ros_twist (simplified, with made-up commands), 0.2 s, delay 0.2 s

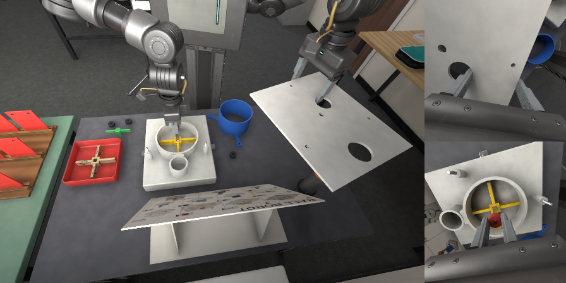R 498 0 146, 0 0 -100, -95 -31 0, 24. L 440 371 336, -1 0 -100, -81 -59 0, 82. Base. Camera 906 170 667, -58 -5 -81, -16 99 5

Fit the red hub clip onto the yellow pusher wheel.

right_twist: {linear: {x: -0.002, y: 0.001, z: -0.051}, angular: {x: 0.00, y: 0.00, z: 0.00}}
right_gripper: {position: 0.000}
left_twist: {linear: {x: 0.000, y: 0.000, z: 0.000}, angular: {x: 0.00, y: 0.00, z: 0.00}}
left_gripper: {position: 0.072}
cmd_vel: {linear: {x: 0.000, y: 0.000}, angular: {z: 0.00}}
